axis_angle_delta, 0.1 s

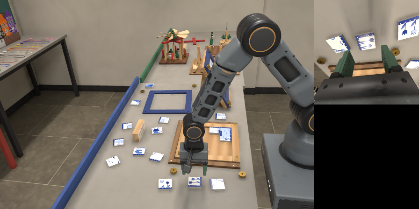R 424 53 74, 0 0 -100, 100 6 0, 62. Base. Camera 346 783 775, 22 -84 -50, -98 -20 -9

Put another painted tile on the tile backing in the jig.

position: -0.1 0.0 -0.8; rotation: 0.29 0.01 0.96 0.1
